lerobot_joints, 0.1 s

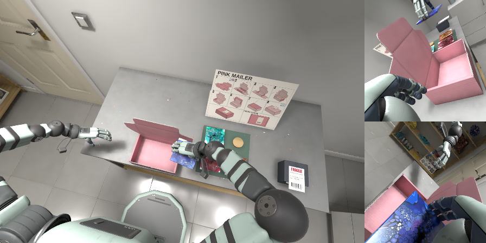R joints 137 32 13 117 -8 -23 -91, 424 -141 1036, 0 4 -100, 14 99 4, 81, tips 14 -20 98, 18 96 100, 3 96 102, -10 96 99. L joints 131 58 -1 106 -12 -33 -93, 402 276 966, -12 -28 -95, -52 84 -18, 78, tips 12 6 105, 17 -84 105, 4 -85 106, -11 -85 102. Torso joints 832. Base. Camera 253 -172 1819, 38 9 -92, 24 -97 0
{"right_j1.pos": 136.8, "right_j2.pos": 31.6, "right_j3.pos": 12.9, "right_j4.pos": 117.0, "right_j5.pos": -8.0, "right_j6.pos": -23.1, "right_j7.pos": -90.8, "right_grip.pos": 100, "right_thumb_x.pos": 14.1, "right_thumb_y.pos": -20.2, "right_thumb_z.pos": 98.2, "right_index_x.pos": 17.6, "right_index_y.pos": 96.1, "right_index_z.pos": 100.5, "right_middle_x.pos": 3.1, "right_middle_y.pos": 96.4, "right_middle_z.pos": 101.7, "right_ring_x.pos": -10.4, "right_ring_y.pos": 95.9, "right_ring_z.pos": 98.9, "left_j1.pos": 131.2, "left_j2.pos": 57.9, "left_j3.pos": -1.1, "left_j4.pos": 106.2, "left_j5.pos": -11.9, "left_j6.pos": -33.5, "left_j7.pos": -93.1, "left_grip.pos": 97, "left_thumb_x.pos": 12.4, "left_thumb_y.pos": 5.7, "left_thumb_z.pos": 104.6, "left_index_x.pos": 17.4, "left_index_y.pos": -84.5, "left_index_z.pos": 105.4, "left_middle_x.pos": 3.7, "left_middle_y.pos": -85.1, "left_middle_z.pos": 105.6, "left_ring_x.pos": -10.7, "left_ring_y.pos": -85.3, "left_ring_z.pos": 101.9, "t1.pos": 832.3, "forward.pos": 0.0, "left.pos": 0.0, "turn_left.pos": 0.0}

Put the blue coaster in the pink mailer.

{"right_j1.pos": 128.9, "right_j2.pos": 25.7, "right_j3.pos": 17.4, "right_j4.pos": 114.8, "right_j5.pos": -9.9, "right_j6.pos": -20.3, "right_j7.pos": -92.4, "right_grip.pos": 100, "right_thumb_x.pos": 10.5, "right_thumb_y.pos": -16.2, "right_thumb_z.pos": 99.2, "right_index_x.pos": 17.4, "right_index_y.pos": 83.8, "right_index_z.pos": 104.8, "right_middle_x.pos": 3.4, "right_middle_y.pos": 91.5, "right_middle_z.pos": 102.7, "right_ring_x.pos": -9.9, "right_ring_y.pos": 90.3, "right_ring_z.pos": 100.7, "left_j1.pos": 131.1, "left_j2.pos": 57.9, "left_j3.pos": -1.0, "left_j4.pos": 106.2, "left_j5.pos": -11.9, "left_j6.pos": -33.5, "left_j7.pos": -93.1, "left_grip.pos": 97, "left_thumb_x.pos": 12.6, "left_thumb_y.pos": 5.4, "left_thumb_z.pos": 105.0, "left_index_x.pos": 17.4, "left_index_y.pos": -84.3, "left_index_z.pos": 105.4, "left_middle_x.pos": 3.8, "left_middle_y.pos": -85.3, "left_middle_z.pos": 105.2, "left_ring_x.pos": -10.6, "left_ring_y.pos": -85.0, "left_ring_z.pos": 101.6, "t1.pos": 832.3, "forward.pos": 0.1, "left.pos": 0.0, "turn_left.pos": 0.0}
